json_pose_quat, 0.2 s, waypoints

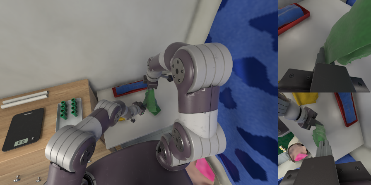R 415 -242 295, 23 -4 -97, 92 -31 23, 2. L 444 -233 56, 40 -70 -58, -87 -49 0, 6. Base. Head -20 52. Camera 13 -28 828, 58 -21 -79, -34 -94 0
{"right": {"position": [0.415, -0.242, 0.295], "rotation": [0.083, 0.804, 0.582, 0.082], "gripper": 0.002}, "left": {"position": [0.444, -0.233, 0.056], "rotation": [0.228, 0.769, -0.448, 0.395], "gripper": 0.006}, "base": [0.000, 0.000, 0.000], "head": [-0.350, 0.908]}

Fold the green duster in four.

{"right": {"rotation": [0.084, 0.805, 0.582, 0.082], "gripper": 0.000}, "left": {"position": [0.444, -0.232, 0.057], "gripper": 0.002}}
